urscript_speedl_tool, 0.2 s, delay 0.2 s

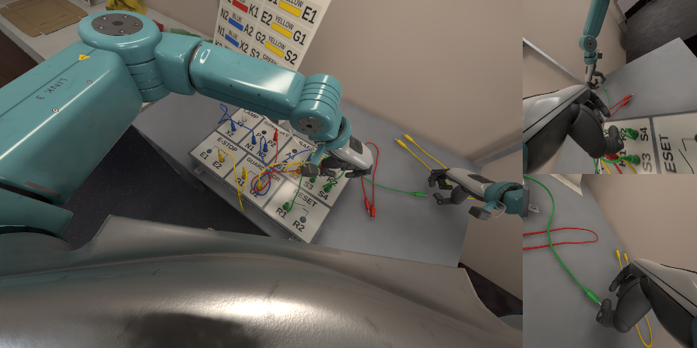R 522 501 187, -1 100 0, 6 0 100, 9, tips 18 30 106, 18 64 108, 7 43 74. L 189 386 185, 2 100 0, -100 2 8, 11, tips 17 -28 106, 17 -66 108, 6 -44 74. Base. Camera 1354, 0 90 44, 100 0 0

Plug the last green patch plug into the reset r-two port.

speedl(in_tool([0.008, 0.000, 0.062, 0.01, 0.00, 0.05]), a=5) # right
rq_move(231) # right
set_thumb([0.000, 0.000, 0.000]) # right
set_index([0.000, 0.000, 0.000]) # right
set_middle([0.000, 0.000, 0.000]) # right
speedl(in_tool([0.000, 0.000, 0.000, 0.00, 0.00, 0.00]), a=5) # left
rq_move(225) # left
set_thumb([0.000, 0.000, 0.000]) # left
set_index([0.000, 0.000, 0.000]) # left
set_middle([0.000, 0.000, 0.000]) # left
set_base([0.000, 0.000, 0.00])
